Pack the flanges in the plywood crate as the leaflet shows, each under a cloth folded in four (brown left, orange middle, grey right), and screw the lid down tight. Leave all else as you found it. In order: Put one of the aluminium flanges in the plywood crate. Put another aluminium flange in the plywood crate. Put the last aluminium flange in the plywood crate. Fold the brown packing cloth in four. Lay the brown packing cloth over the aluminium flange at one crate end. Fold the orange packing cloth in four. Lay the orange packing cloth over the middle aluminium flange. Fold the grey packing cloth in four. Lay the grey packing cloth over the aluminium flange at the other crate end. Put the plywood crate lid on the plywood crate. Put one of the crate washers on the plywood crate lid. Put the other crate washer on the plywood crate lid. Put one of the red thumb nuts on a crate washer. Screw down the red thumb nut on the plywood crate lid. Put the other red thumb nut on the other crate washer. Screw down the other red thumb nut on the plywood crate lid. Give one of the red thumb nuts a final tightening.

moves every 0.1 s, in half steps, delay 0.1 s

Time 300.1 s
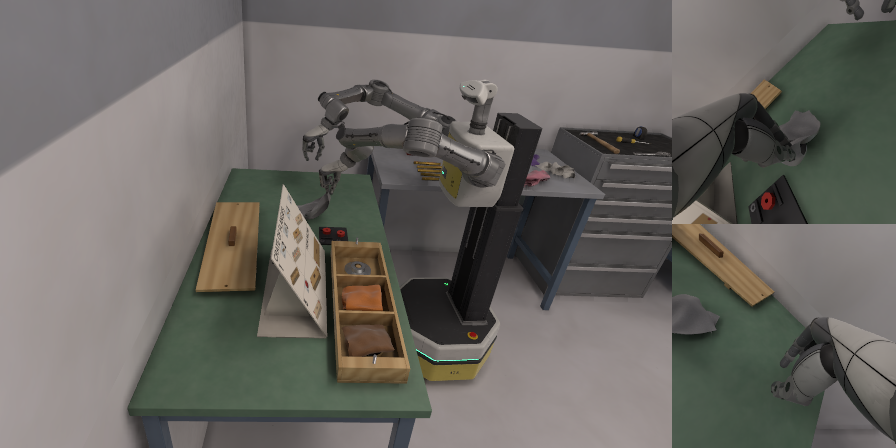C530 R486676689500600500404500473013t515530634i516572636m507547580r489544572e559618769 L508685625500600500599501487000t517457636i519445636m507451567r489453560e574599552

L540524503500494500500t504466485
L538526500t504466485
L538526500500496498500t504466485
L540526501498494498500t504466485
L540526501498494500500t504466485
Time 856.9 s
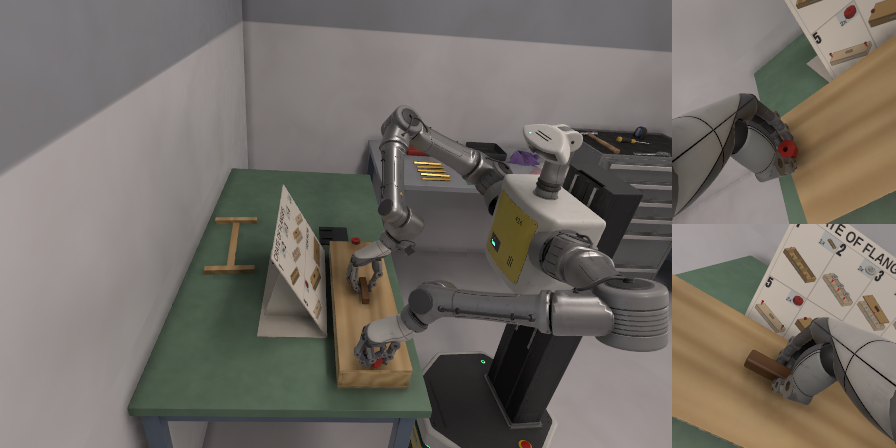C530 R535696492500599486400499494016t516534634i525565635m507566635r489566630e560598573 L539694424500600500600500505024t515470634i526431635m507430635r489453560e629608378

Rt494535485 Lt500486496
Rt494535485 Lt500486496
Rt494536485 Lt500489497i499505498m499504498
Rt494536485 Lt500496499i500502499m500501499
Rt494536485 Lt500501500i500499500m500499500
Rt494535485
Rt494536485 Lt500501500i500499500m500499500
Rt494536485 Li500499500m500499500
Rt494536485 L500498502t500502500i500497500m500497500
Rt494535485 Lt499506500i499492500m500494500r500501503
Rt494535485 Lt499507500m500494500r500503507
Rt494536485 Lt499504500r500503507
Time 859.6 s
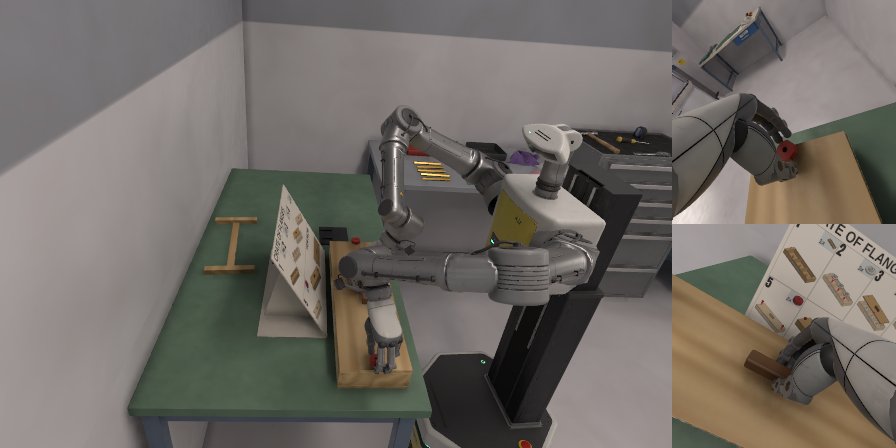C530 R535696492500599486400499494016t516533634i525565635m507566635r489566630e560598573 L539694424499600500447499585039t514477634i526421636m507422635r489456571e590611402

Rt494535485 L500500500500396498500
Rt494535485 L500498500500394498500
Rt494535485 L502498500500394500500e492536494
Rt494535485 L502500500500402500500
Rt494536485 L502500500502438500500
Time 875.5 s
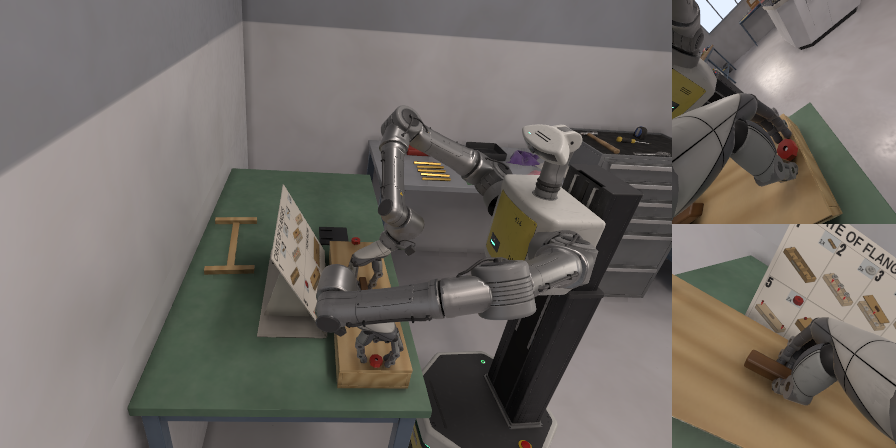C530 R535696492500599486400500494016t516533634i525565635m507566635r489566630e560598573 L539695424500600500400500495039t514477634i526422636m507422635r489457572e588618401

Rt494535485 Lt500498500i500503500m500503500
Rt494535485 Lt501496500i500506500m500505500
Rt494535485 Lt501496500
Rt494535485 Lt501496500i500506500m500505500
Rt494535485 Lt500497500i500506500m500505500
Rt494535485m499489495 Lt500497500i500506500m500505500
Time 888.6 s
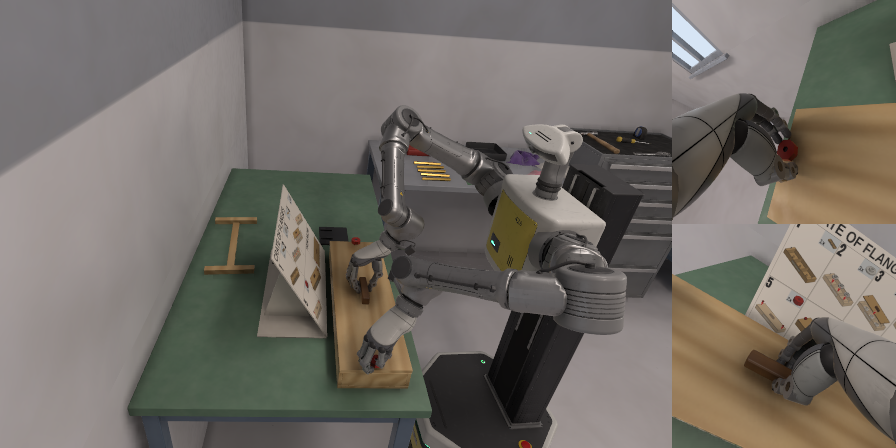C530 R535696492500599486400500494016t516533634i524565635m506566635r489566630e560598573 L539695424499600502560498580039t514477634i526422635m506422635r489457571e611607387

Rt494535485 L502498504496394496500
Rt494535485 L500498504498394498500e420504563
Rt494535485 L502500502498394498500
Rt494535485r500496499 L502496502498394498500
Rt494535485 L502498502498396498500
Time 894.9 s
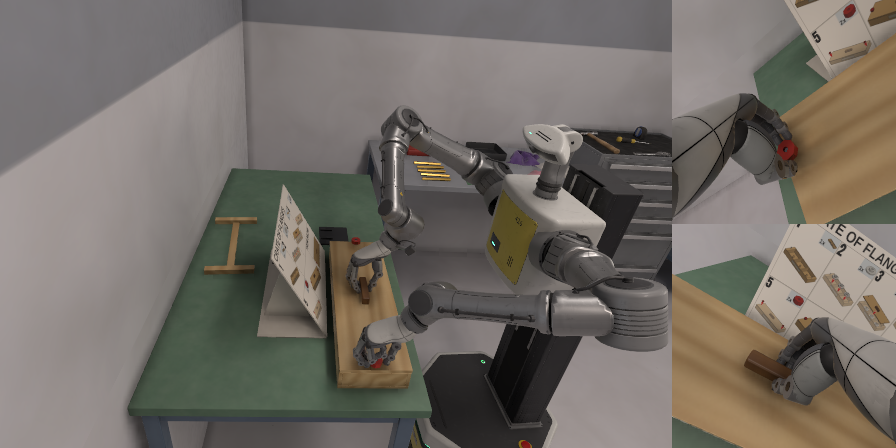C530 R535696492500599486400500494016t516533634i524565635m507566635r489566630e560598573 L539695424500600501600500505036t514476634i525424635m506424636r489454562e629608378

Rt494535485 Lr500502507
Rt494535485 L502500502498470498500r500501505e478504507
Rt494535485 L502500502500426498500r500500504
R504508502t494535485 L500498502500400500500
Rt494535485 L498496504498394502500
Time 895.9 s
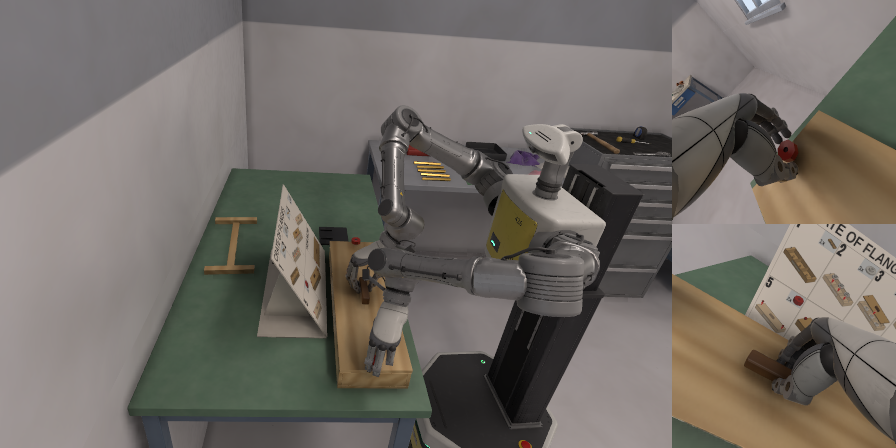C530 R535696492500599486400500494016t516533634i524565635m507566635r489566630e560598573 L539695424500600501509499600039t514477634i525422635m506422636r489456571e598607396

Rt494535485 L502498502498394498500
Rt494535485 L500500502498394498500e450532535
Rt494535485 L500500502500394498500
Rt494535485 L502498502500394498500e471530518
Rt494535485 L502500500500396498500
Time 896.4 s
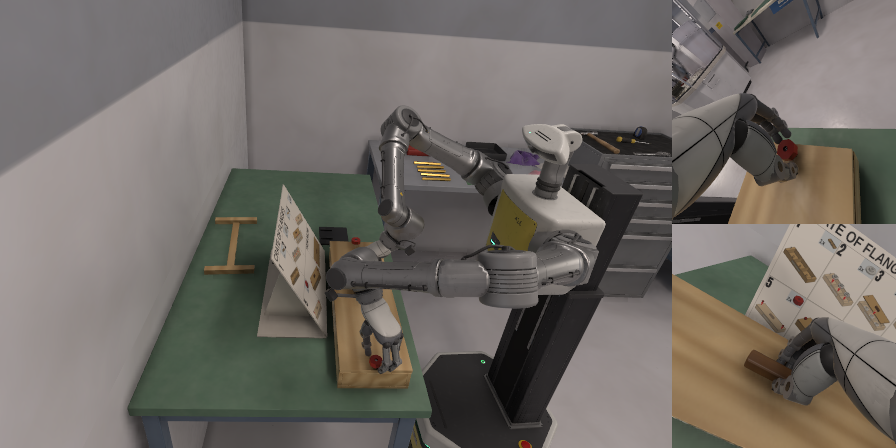C530 R535696492500599486400500494016t516533634i524565635m507566635r489566630e560598573 L539695424500600501422500563039t514477634i525422635m506422636r489456571e588614403

Rt494535485 L502498502500394500500
Rt494535485 L502500500500396500500
Rt494535485 L502500498500426500500
R504508502t494535485 L500500500500466500500e500508498
Rt494535485
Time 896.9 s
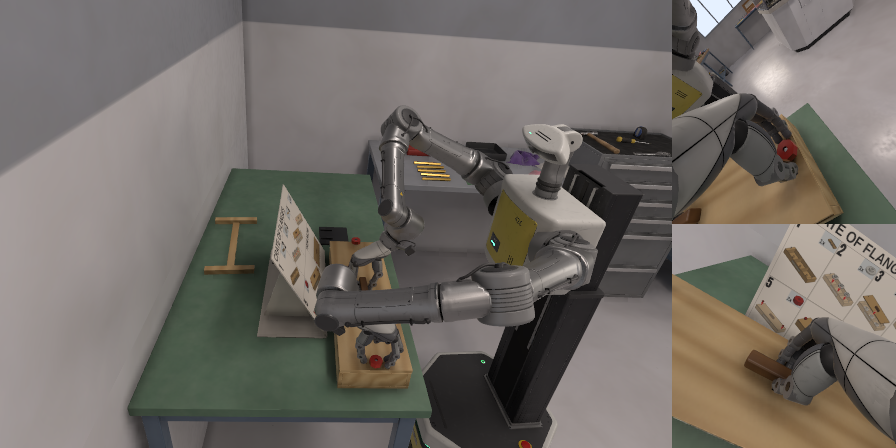C530 R535696492500599486400500494016t516533634i524565635m507566635r489566630e560598573 L539695424500600500400500495039t514477634i525422635m506422636r489456571e588620401

Rt494535485
Rt494535485
Rt494535485r501496499
R504510500t494535485 Lm500501500
Rt494535485 Lt501496500i500504500m500505500
Rt494535485r500495498 Lt501495500
Rt494535485 Li500504500m500506500
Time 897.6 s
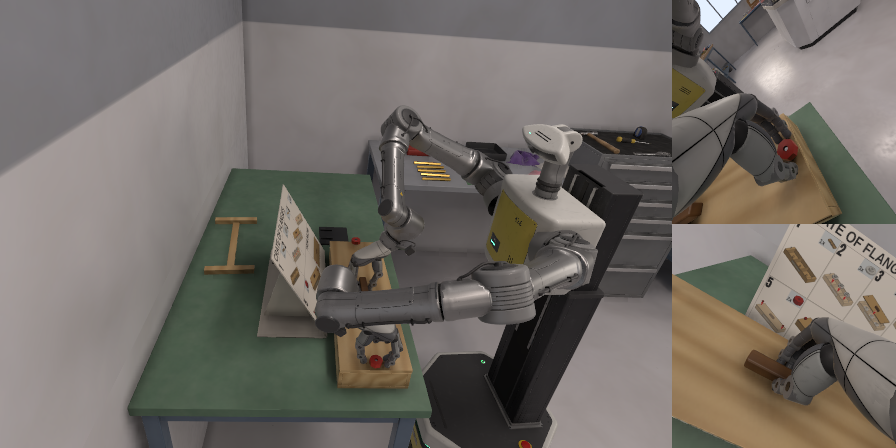C530 R535696492500599486400499494016t516533634i524565635m507566635r490566630e560598573 L539695424500600500400500495035t514475634i525424635m506425636r489456571e588620401

Rt494535485 Lt501496500i500504500m500506500
Rt494535485 Lt501497500i500504500m500506499
Rt494535485 Lt501497500i500504500m500500499
Rt494535485 Lt500501500i500505500
Rt494535485 Lt500496499i500501499m500504498
Rt494535485r500496499 Lt501491498i499503499m500508498r500500497
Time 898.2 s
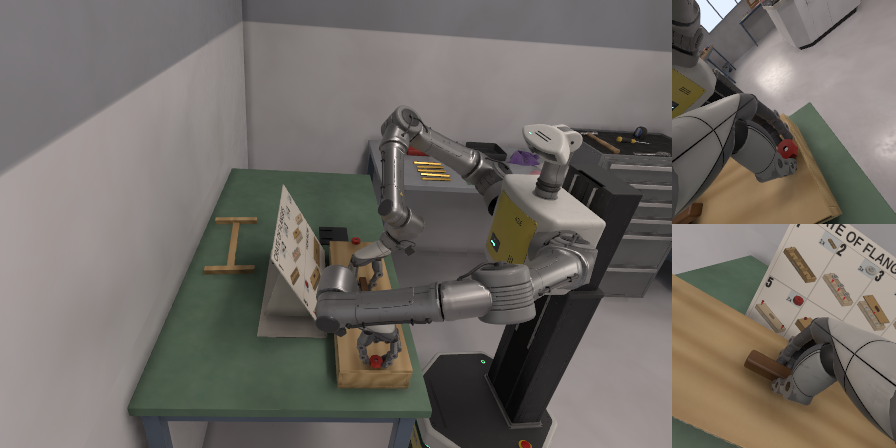C530 R535696492500599486400500494016t516533634i524565635m507566635r489566630e560598573 L539695424500600500400500495027t515472634i526429636m506428635r489456571e588620401

Rt494535485 Lt501492498m500507499
Rt494535485 Lt500491498i499504499r500500497
Rt494535485r500495498 Lt500491498m500506498r500500497
Rt494535485 Lt500491498r500500497
Rt494535485 Lt500491498r500500497
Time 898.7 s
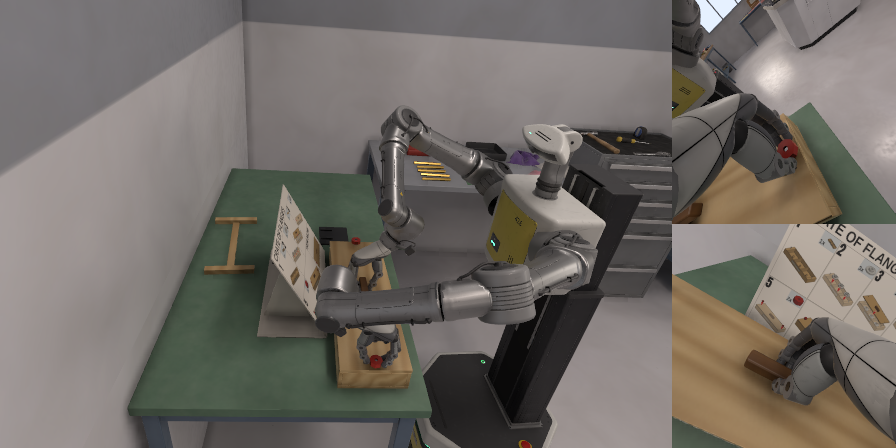C530 R535696492500599486400500494016t516533634i524565635m507566635r489566630e560598573 L539695424500600500400500495025t515470634i525429635m507430636r489456566e588620401

Rt494535485 L502498502500502500500t500491498r500499497
Rt494535485 L502498502500532500500t500491498r500499497
Rt494535485r500496499 L502498502500572500500t500491498r500499497
R504510502t494535485 L502498502500598500500t500491498r500499497
Rt494535485 L502498502498606500500t500489498i500505499m500507498
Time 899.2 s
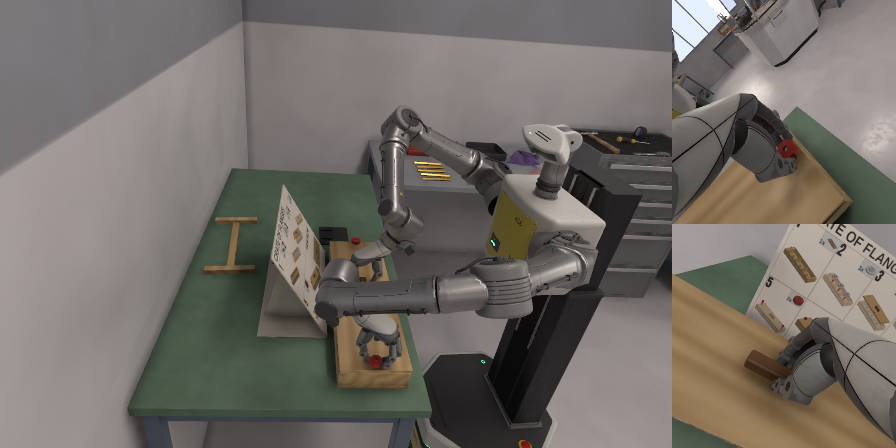C530 R535696492500599486400500494016t516533634i525565635m507566635r489566630e560598573 L539695424500600501408500539025t515470634i525430635m507430635r489455562e587617403

Rt494535485 L502498502498606500500t501488497r500499499e505464510
Rt494535485r500495498 L500498502498606500500t501487497i500506499m500508498
Rt494535485 L500498500500606500500t501487496
Rt494535485 L500498500500604500500t501487496
Rt494535485 L502498500498604502500t501487496i499505498e544472471
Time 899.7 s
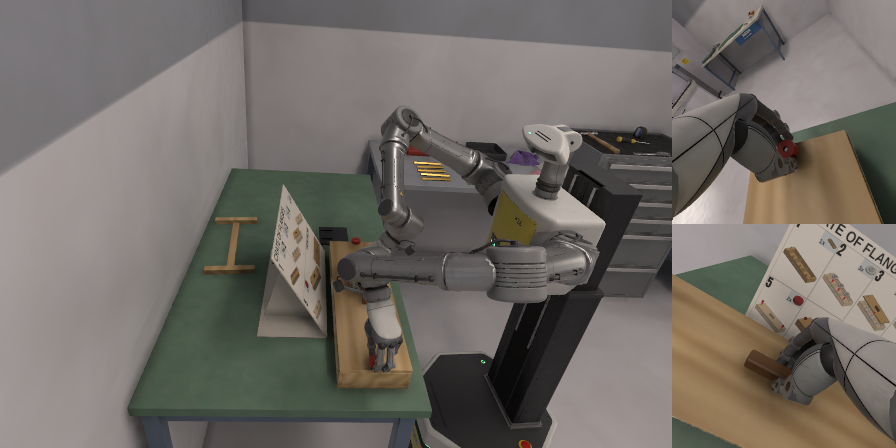C530 R535696492500599486400499494016t516533634i525565635m507566635r490566630e560598573 L539695424500600501482500598024t515471634i526431635m507430636r489454561e594608400

Rt494535485 L500498502500604502500t501486496
Rt494535485 L500498502500604500500t501486497i499504499
Rt494535485 L502498502500604500500t501486497
Rt494535485 L502498502500604500500t501486497e584500445
Rt494535485r500496499 L502498502502604500500t501486496
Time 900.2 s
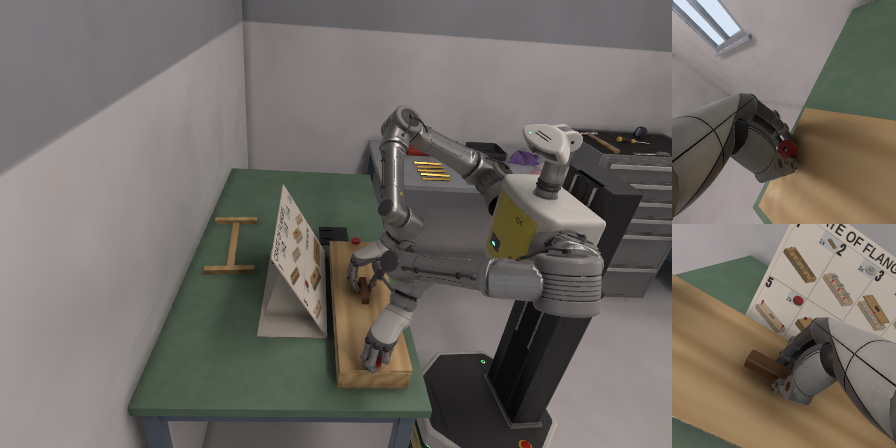C530 R535696492500599486400499494016t516533634i525565635m507566635r490566630e560598573 L539695424501600499572500570024t515471634i526431635m507431636r489454561e612604387

Rt494535485 L502498502502602502500t501486496
Rt494535485 L502500502502598500500t501486496
Rt494535485 L502498500502574500500t501486497e550514475
Rt494535485r500495498 L500498500504534502500t501487497
Rt494535485 Lt501487497
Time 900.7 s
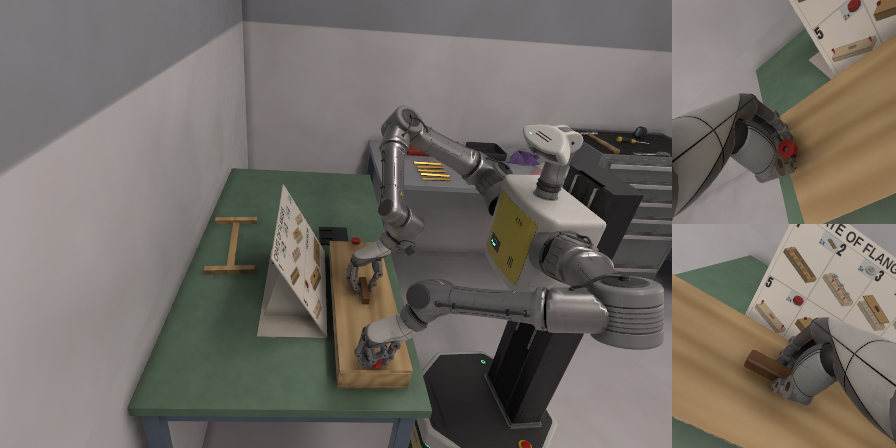C530 R535696492500599486400499494016t516533634i525565635m507566635r490566630e560598573 L539695424500600499600500504024t515471634i526431635m507431636r489454561e628608379

Rt494535485 L500498502t501486496
Rt494535485 Lt501490498i499502499m500505498r500499499
Rt494535485 Lt500495499i500501500m500503499
Rt494535485 Lt500499500i501500500m500501500r500501500
Rt494535485 Lt500501500i500499500m500499500r500501501
Rt494535485
Rt494535485 Li499499500m500499500
Rt494535485 Lt500501500i500498500m500499500
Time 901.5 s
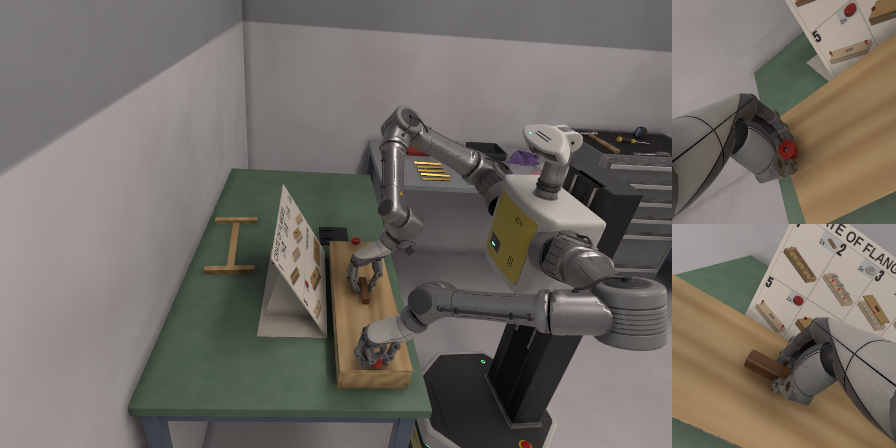C530 R535696492500599486400500494016t516533634i525565635m507566635r490566630e560598573 L539695424500600500600500505028t515473634i525429635m507429636r489454561e628608378

Rt494535485 Lt499504500i500495500m500495500
Rt494535485 Lt499507499i500493500m500492499r500502505
Rt494535485 Lt499505499m500494499r500501506
Rt494535485 Lt500501500r500501506
Rt494535485m499488495 Lr500501506
Rt494535485
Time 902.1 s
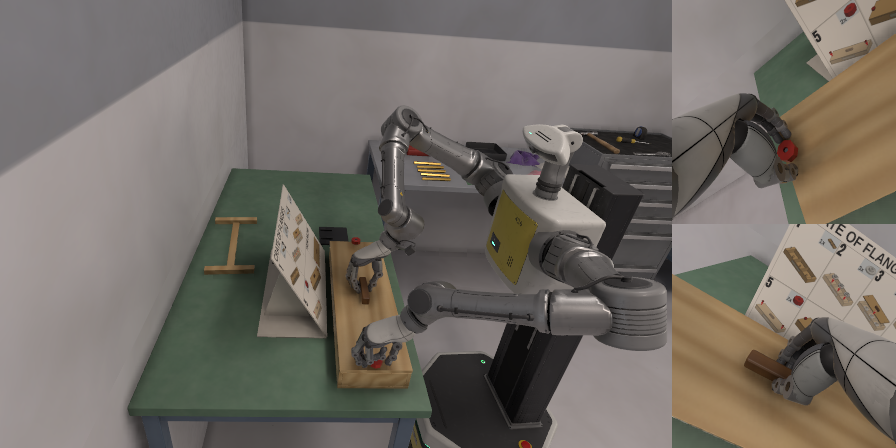C530 R535696492500599486400500494016t516533634i525565635m507566635r490566630e560598573 L539695424500600500600500505041t514478634i525422635m507422635r489456567e628608378

Rt494535485 L502500502500480500500t500499500
Rt494535485 L502500502500442500500r500500501
Rt494535485m500489495 L500498502500414500500
Rt494535485 L500496504498402500500e415480547
Rt494535485 L500498502498400498500
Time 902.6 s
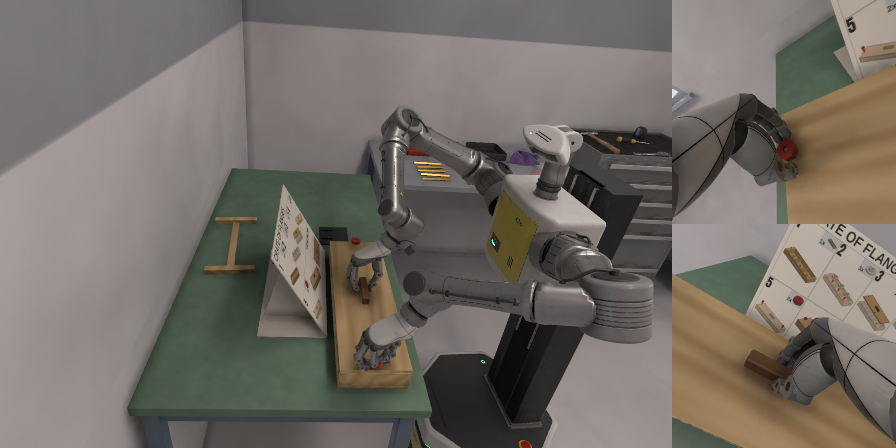C530 R535696492500599486400500494016t516533634i525565635m506566635r490566630e560598573 L539695424500600502587499549039t514477634i525422635m507422635r489457571e617605384

Rt494535485 L500498502496398498500
Rt494535485 L502498502496398498500e410500563
Rt494535485 L502498504496400500500
Rt494535485 L500498502498400498500
Rt494535485 L500500502498398498500
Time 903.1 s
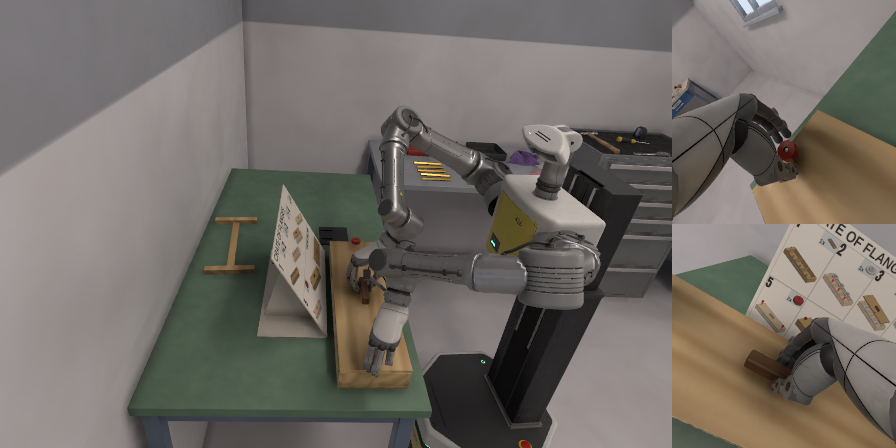C530 R535696492500599486400500494016t516533634i525565635m507566635r490566630e560598573 L539695424499600501513499599039t514477634i525422635m507422635r489457571e597606398

Rt494535485r499496499 L502500502498400498500e445526539
Rt494535485 L502500502500400498500
Rt494535485 L502498502500400498500
Rt494535485r500495498 L502500502500400500500
Rt494535485 L502500502500418500500
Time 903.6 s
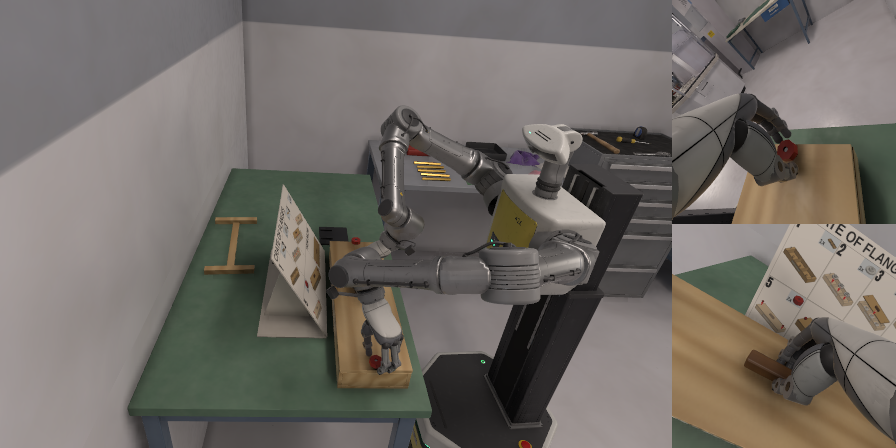C530 R535696492500599486400500494016t516533634i525565635m507566635r489566630e560598573 L539695424500600500428500569039t514477634i525422635m507422635r489457571e588614403

Rt494535485 L500500500500458498500
Rt494535485 L500500502502488498500
Rt494535485
Rt494535485
Rt494535485
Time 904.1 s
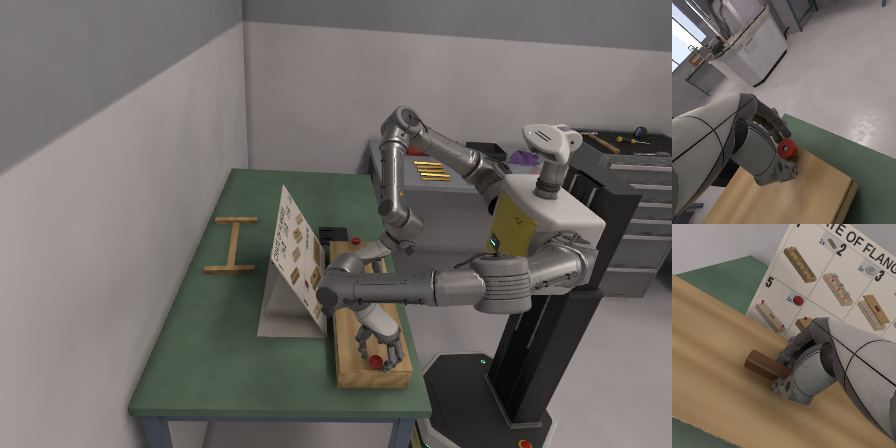C530 R535696492500599486400500494016t516533634i525565635m507566635r489566630e560598573 L539695424500600501411500546039t514477634i525422635m507422635r489457571e587617403

Rt494535485
Rt494535485 Lt500497500i500503500m500503500
Rt494535485 Lt501495500i500505500m500505500
Rt494535485
Rt494535485 Lt501496500i500505500m500505500
Rt494535485 Lt501497500i500505500m500505500
Rt494535485 Lt501497500i501500500m500505500
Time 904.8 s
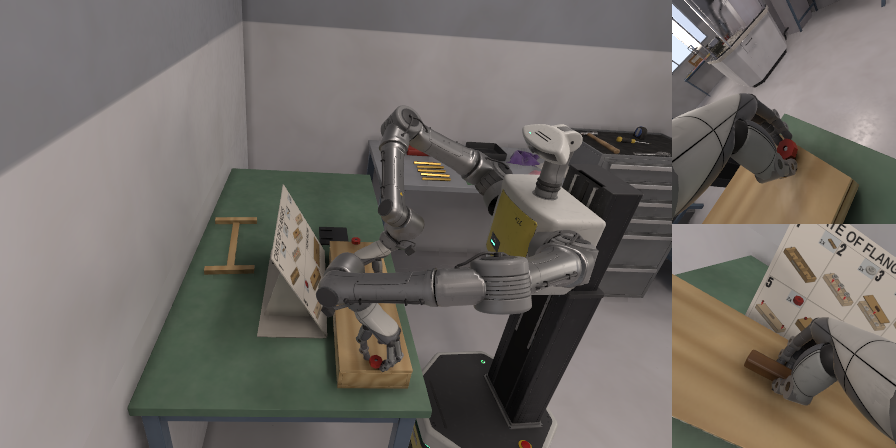C530 R535696492500599486400500494016t516533634i525565635m507566635r489566630e560598573 L539695424500600501411500546028t515471634i526428636m507428636r489457571e587617403

Rt494535485 Lt501497500i500499500m500499500
Rt494535485 Lt500496499i499504499m500503499
Rt494535485m499489496 Lt501482495i498512497m499510496r500500498
Rt494535485 Lt502474491i498516496m499516494r500500497
Rt494535485 Lt502473490i498516495r500500497
Rt494535485 Lt502475492i498514496m500513495r500500497
Rt494535485 Lt502475492r500500497
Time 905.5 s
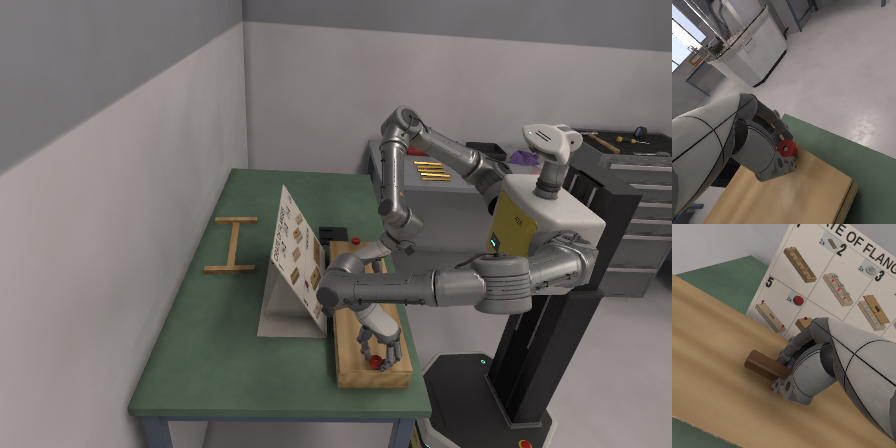C530 R535696492500599486400500494016t516533634i524565635m506566635r489566630e560598573 L539695424500600501411500546023t516468634i526430635m506430635r489457568e587617403

Rt494535485 Lt502476492r500500497
Rt494535485 Lt502475491r500499497
Rt494535485 L502498500500508500500t502475491r500499497
Rt494535485 L502498500500524500500t502476491r500499497
Rt494535485r500496499 L502498502500536500500t502475491r500499497e500484508
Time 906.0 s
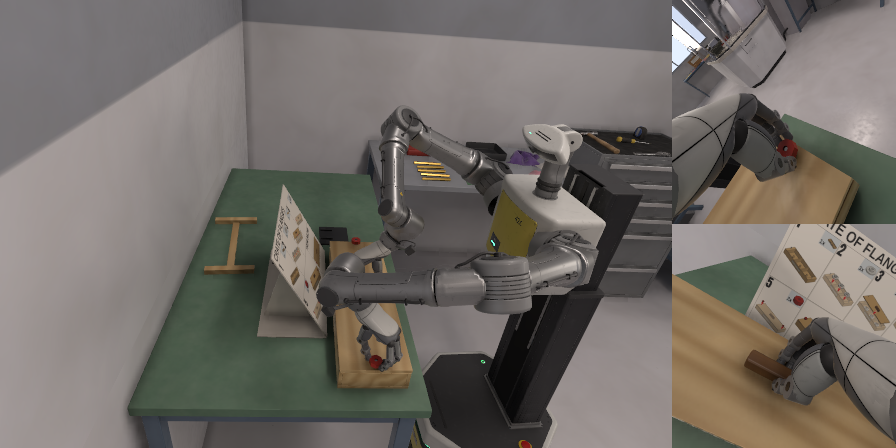C530 R535696492500599486400500494016t516533634i524565635m506566635r489566630e560598573 L539695424501600501414500550023t515469634i526430635m507430635r489456563e587616403

Rt494535485 L500498502500540502500t501475491
Rt494535485 L500498502500542502500t501475491r500499499
Rt494535485r500495498 L500498502500542500500t501475492r500499499
Rt494535485 L500498502500542500500t502473490i498515495m499513494
Rt494535485 L500498500500540500500t502472489m499514494
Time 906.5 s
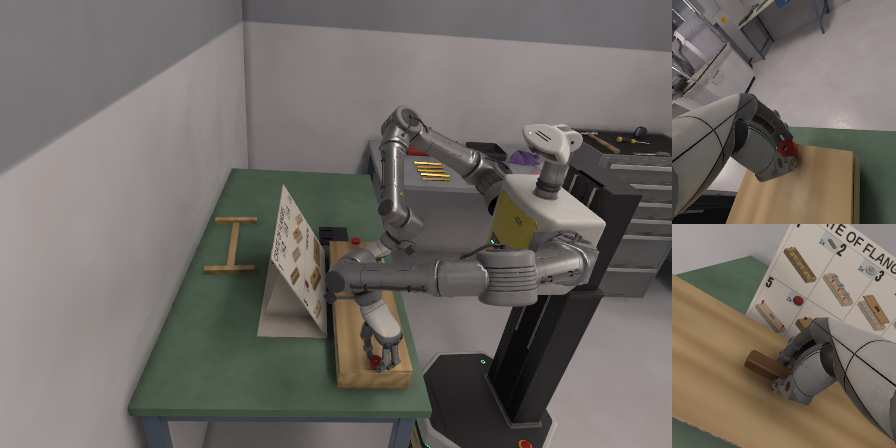C530 R535696492500599486400499494016t516533634i524565635m506566635r489566630e560598573 L539695424501600501439499579023t515469634i526430635m507430635r489454560e589612403

Rt494535485 L500498500500536500500t502470488i497516494m500515493
Rt494535485 L502498502498524502500t502470488i497515495
Rt494535485 L502498502500516502500t501474491i498513496m500513495
Rt494535485 L500498500500514500500t501472489i498515495m500514494
Rt494535485 L500498500500514500500t502468487i497517494m500516493
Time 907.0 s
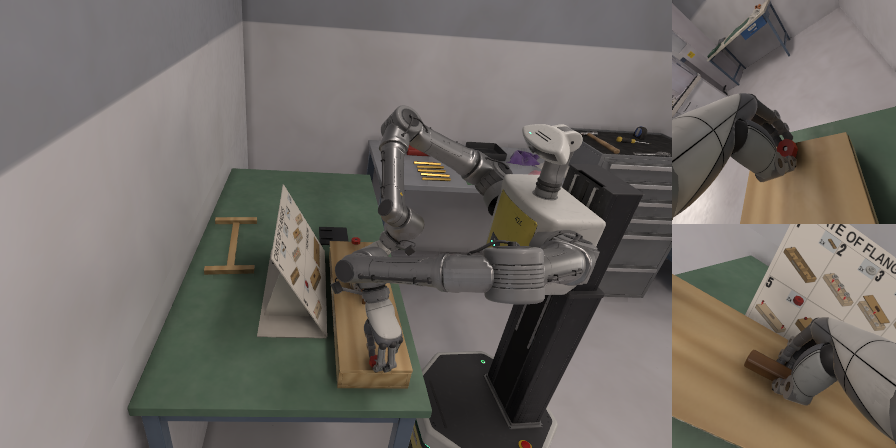C530 R535696492500599486400500494016t516533634i524565635m506566635r489566630e560598573 L539695424500600501460499592022t515468634i526430635m506430635r489454560e591610402

Rt494535485 L500498502500514500500t503465484i497518493m500517492
Rt494535485 L500498502500520500500t503465484
Rt494535485 L500498500500530500500t502465485i497518494
Rt494535485 L500498500500538502500t502465485
Rt494535485 L500498500500540502500t502465485
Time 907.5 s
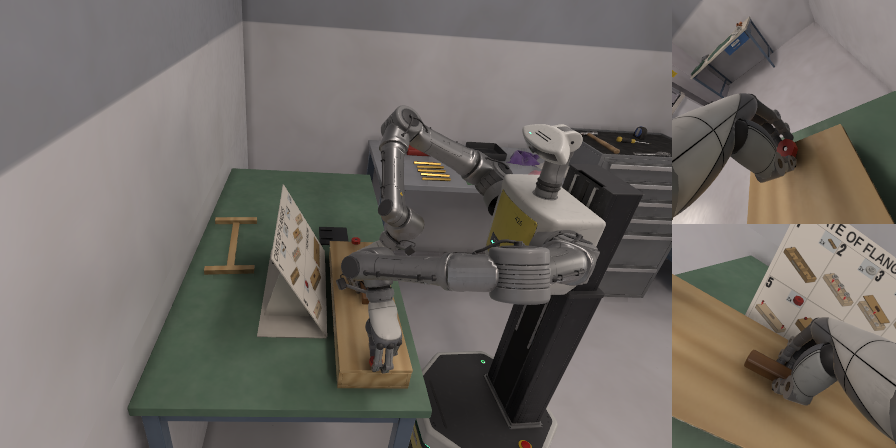C530 R535696492500599486400500494016t516533634i524565635m506566635r489566630e560598573 L539695424501600501480499598022t516468633i527431635m507430635r489454560e594608400

Rt494535485 L500498500500542500500t502465485e517486491
Rt494535485 L500498500500542500500t502465485
Rt494535485 L500498502500536502500t502465485
Rt494535485 L500498500500526502500t502465485
Rt494535485 L500498500500518500500t502465485
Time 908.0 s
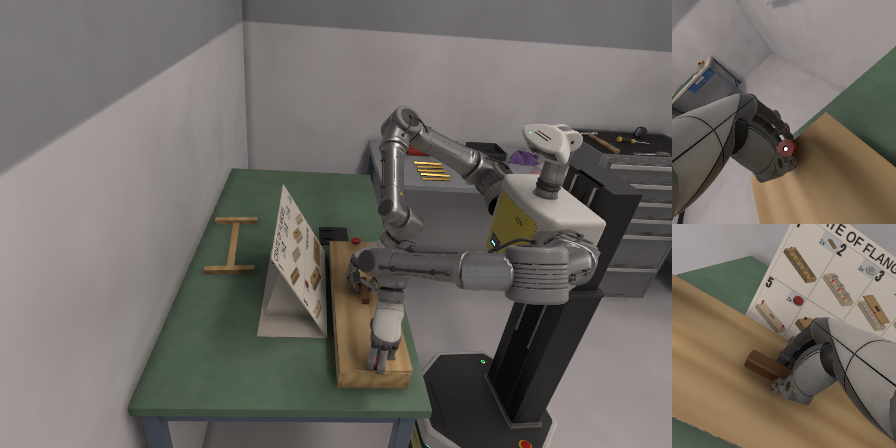C530 R535696492500599486400499494016t516533634i524565635m506566635r489566630e560598573 L539695424500600501515499599022t516468633i527431635m506431635r489454560e599605396

Rt494535485 L500498502500514500500t502465485
Rt494535485 L500498502500514500500t502465485
Rt494535485 L502498502500498500500t502465485
Rt494535485 Lt502465485
Rt494535485 Lt502465485
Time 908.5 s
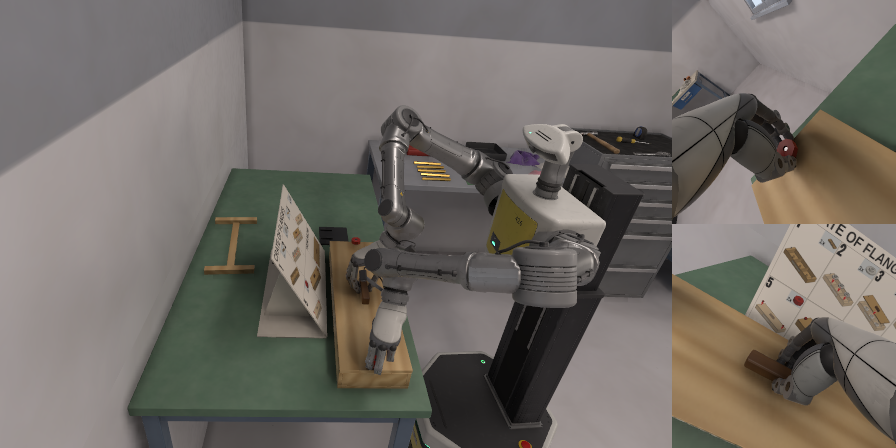C530 R535696492500599486400500494016t516533634i524565635m506566635r489566630e560598573 L539695424501600501520499598022t516468633i527431635m506430635r489454560e599605396

Rt494536485r500496499 Lt502465485
Rt494536485 Lt502465485i496518493
Rt494535484 Lt502465485
Rt494535484 L500498502500506500500t502465485
Rt494536484r500495498 L502498502500510500500t502465485
Rt494535485 L502498502500510500500t502465485
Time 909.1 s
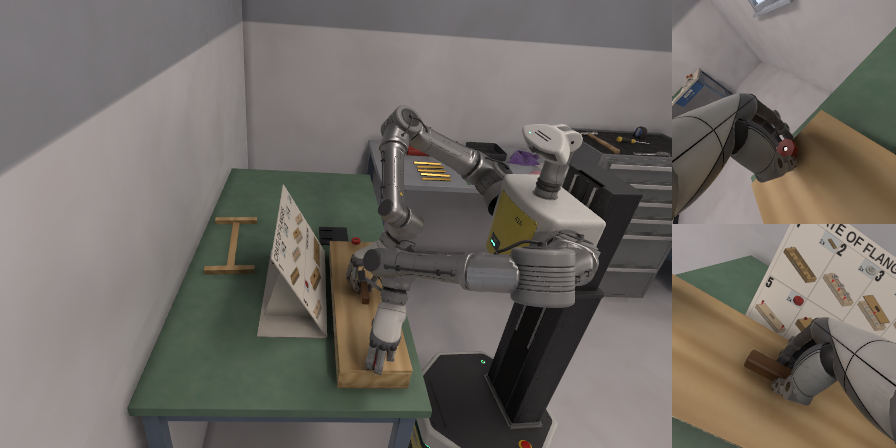C530 R535696492500599486400499494016t516533633i524565635m506566635r489566630e560598573 L539695424500600501523499597022t516468633i526431635m506430635r489454560e600605396

Rt494535485 L502498502500512500500t502465485m500517493
Rt494535485 L502498502500512500500t502465485
Rt494536485r500496499 L502498502500512500500t501465485
Rt494536485 Lt501465485
Rt494536485 Lt501465485
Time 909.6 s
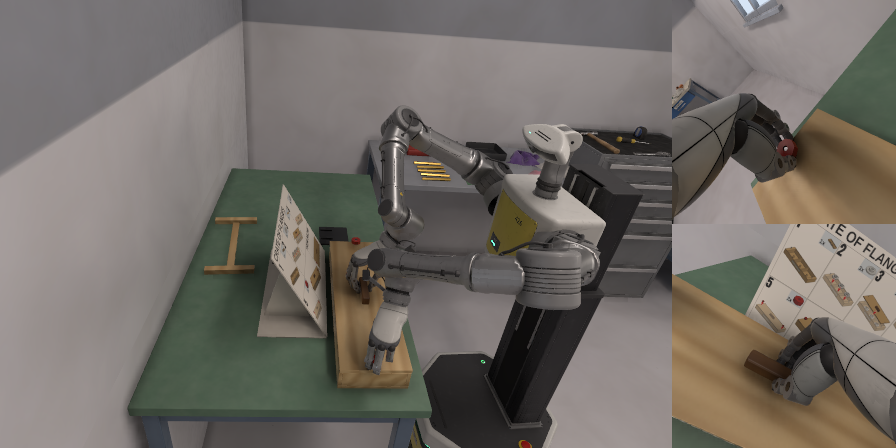C530 R535696492500599486400499494016t516533633i524565635m506566635r489566630e560598573 L539695424501600501531499595022t516468633i526430635m507430635r489454560e602605394

Rt494535485r500495498 Lt501465485
Rt494536485 Lt501465485
Rt494536485 Lt501465485
Rt494536485 Lt501465485
Rt494536484 Lt501465485
Rt494536484 Lt501465485
Rt494536485 L500498502500504500500t501465485
Rt494536485 L500498502500506500500t501465485
Rt494536485 L502498502500510500500t501465485
Rt494536484 L502498500500512500500t501465485
Rt494536484 L502498500500514500500t501465485
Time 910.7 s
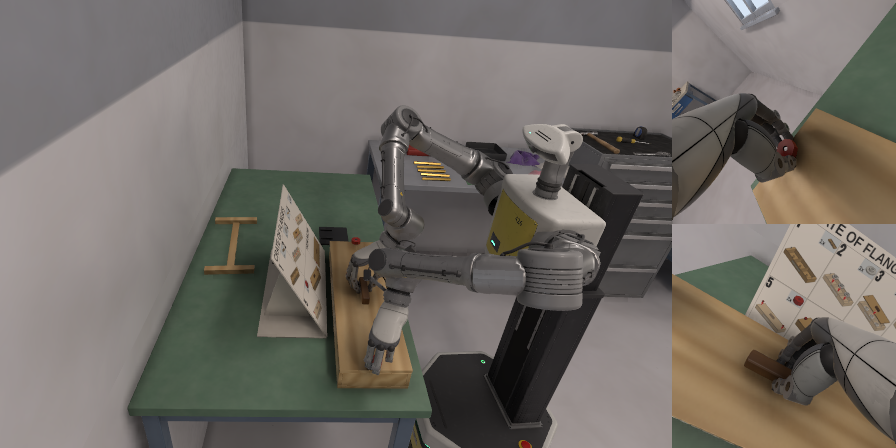C530 R535696492500599486400500494016t516533634i524565635m506565635r489566630e560598573 L539695424501600500535499594022t516468633i526430635m507430635r489454560e603605394

Rt494536484 L502498502500514500500t501465485
Rt494536485 L502498502500512502500t501465485
Rt494536485 L500498502500512502500t500465485
Rt494536485 L500498502500512500500t500465485
Rt494536485 Lt500465485
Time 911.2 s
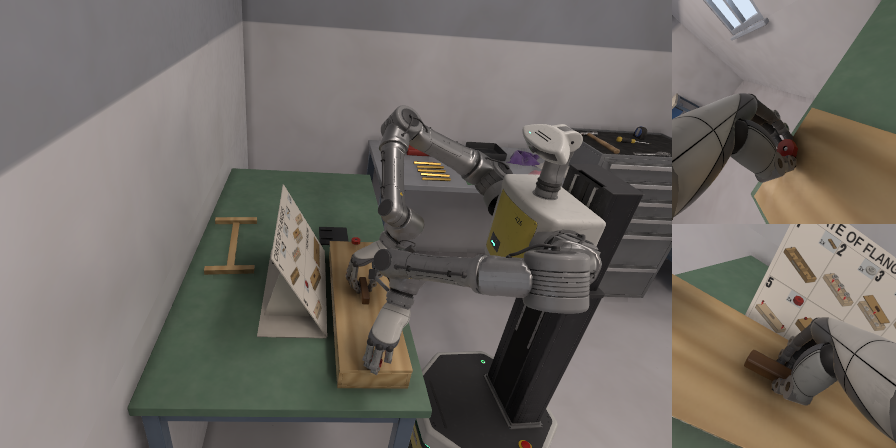C530 R535696492500599486400499494016t516533634i524565635m506566635r489566630e560598573 L539695424500600500544500590022t516468633i526431635m507430635r489454560e605605392

Rt494536485 Lt500465484
Rt494536485 Lt500465485
Rt494536484r500496499 Lt500465485
Rt494536484 Lt500465485
Rt494536485 Lt500465485
Rt494536485 Lt500465485
Rt494536485 Lt500465485
Rt494536485r500495498 L502498500502504500500t500465485
Rt494536485 L502498500502508500500t500465485
Rt494536485 L502498502500512500500t499465485
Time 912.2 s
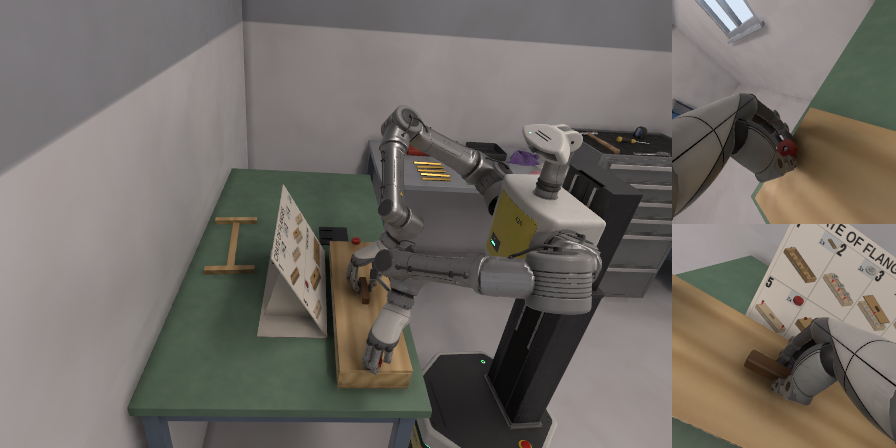C530 R535696492500599486400500494016t516533634i524565635m506566635r489566630e560598573 L539695424501600501546499589022t516468633i526431635m507430635r489454560e605605392

Rt494536484 L502498502500514500500t499465485
Rt494536484 L502498502500514500500t499465485
Rt494536484 L502498502500512500500t499465485
Rt494536485 L500498502500512500500t499465485
Rt494536485 L502498502500514500500t499465485
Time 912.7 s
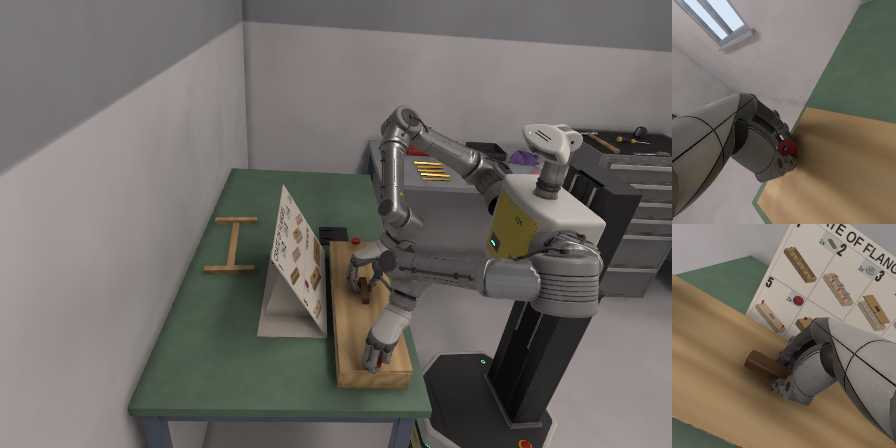C530 R535696492500599486400500494016t516533633i524565635m506565635r489566630e560598573 L539695424501600500554499584022t516468633i525431635m507430635r489454560e607605390

Rt494536485 L502498502500514500500t499465485
Rt494536485 Lt499465485
Rt494536484 Lt499465485
Rt494536485 Lt499465485
Rt494536485 Lt499465485
Rt494536485 Lt499465485
Rt494536485 Lt498465485
Rt494536484 Lt498465485
Rt494536484 Lt498465485
Rt494536485 Lt498465485
Rt494536485 L502498500500508500500t498465485
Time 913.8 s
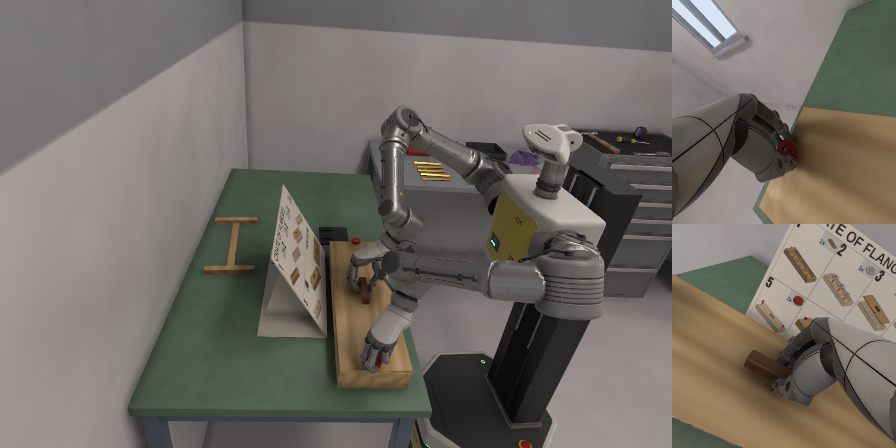C530 R535696492500599486400500494016t516533633i524565635m506565635r489566630e560598573 L539695424501600500559499581022t516468633i525431635m507430635r489454560e608605389

Rt494536485 L502498500500514502500t498465485
Rt494536485 L502498500502516502500t498465485i498518494
Rt494536485 L502498500502516500500t498465485
Rt494536485 L502498500500518500500t498465485
Rt494536485 L502498500500518500500t498465485i497517494
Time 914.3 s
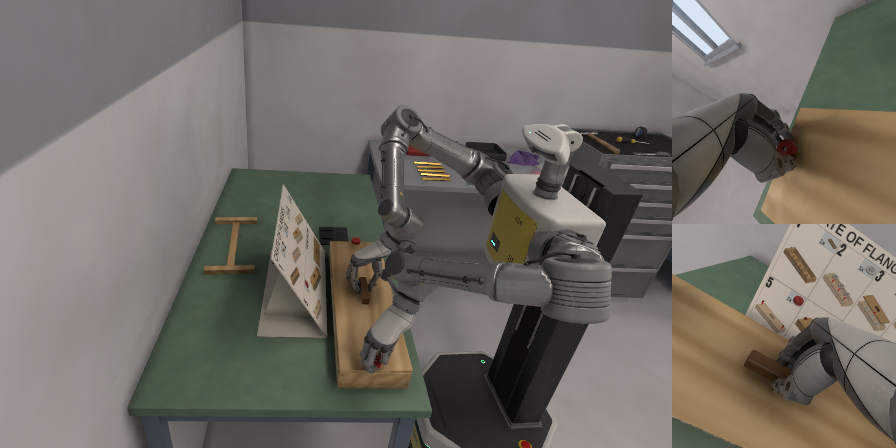C530 R535696492500599486400500494016t516533634i524565635m506565635r489566630e560598573 L539695424500600501567499574022t516468633i526432635m507430635r489454560e611605387

Rt494536484 L502498500500516500500t498466485
Rt494536485 L502498500500516500500t498466485
Rt494536485 L502498500500516500500t498465485e510496495
Rt494536485 L502498500500516500500t497465485
Rt494536485 Lt497466485
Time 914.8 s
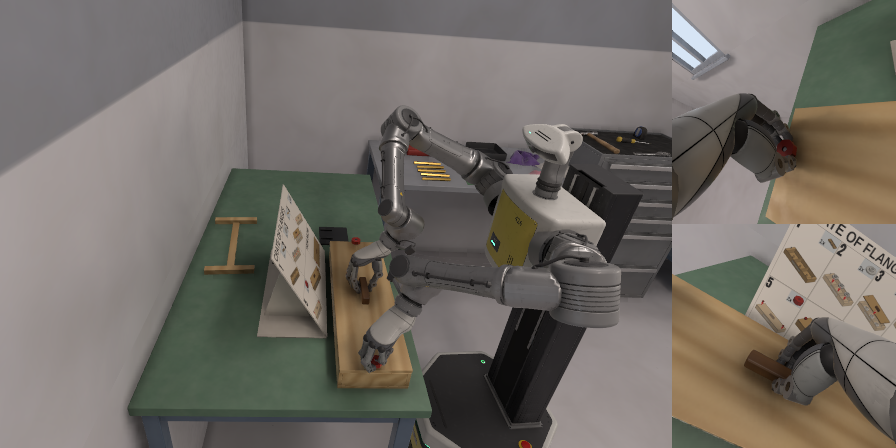C530 R535696492500599486400500494016t516533634i524565635m506565635r489566630e560598573 L539695424500600500576499565021t516468633i525431635m507430635r489454560e614605386

Rt494536485 Lt497466485
Rt494536485 Lt497466485
Rt494536485 Lt497466485
Rt494536485 Lt497466485
Rt494536485 Lt497466485
Rt494536485 Lt497466485
Rt494536485 Lt497466485m499518492
Rt494536485 Lt497466485
Rt494536485 L502498498500510500500t497466485
Rt494536484r501496499 L502498498500514500500t496466485
Rt494536484 L502498498500516500500t496466485
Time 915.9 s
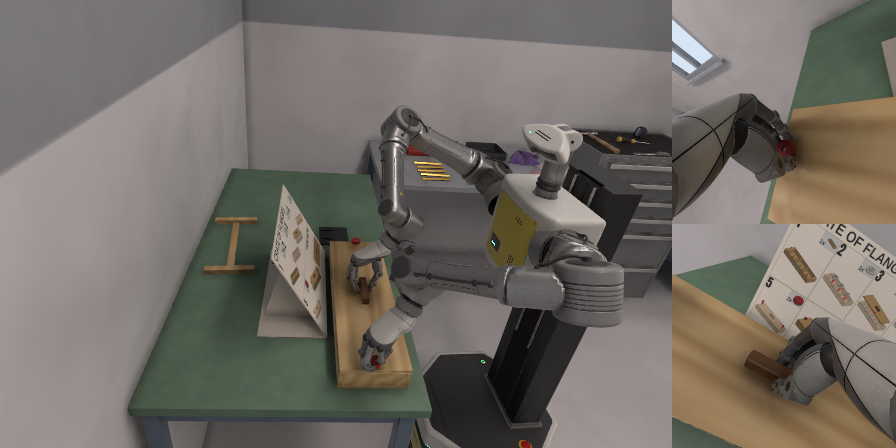C530 R535696492500599486400500494016t516533634i524565635m506565635r489566630e560598573 L539695424500600500579499561021t516468633i525431635m505430635r489454560e615605385

Rt494536485 L502498498500516500500t496466485
Rt494536485 L502498498500518500500t496466485
Rt494536485 L502498498500518500500t496466485
Rt494536485 L502498498500516500500t496466485
Rt494536485 L502498498500516500500t495466485
